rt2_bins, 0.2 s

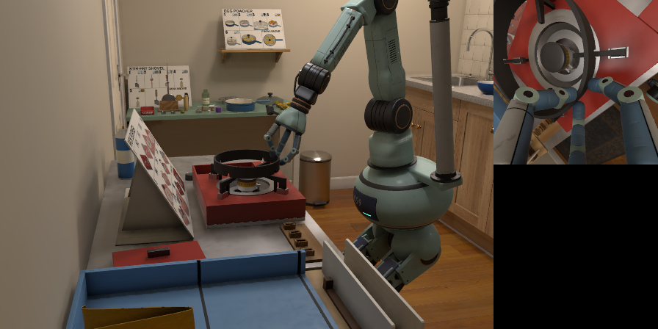R 412 107 149, 48 2 -88, -88 -1 -48, 22, tips 0 -6 138, 20 14 148, -20 17 148. Base. Camera 917 1371 535, -30 -91 -29, -95 31 0

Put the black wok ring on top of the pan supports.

0 128 128 122 128 129 127 243 128 128 128 128 128 128 128 128 128 128 128 128
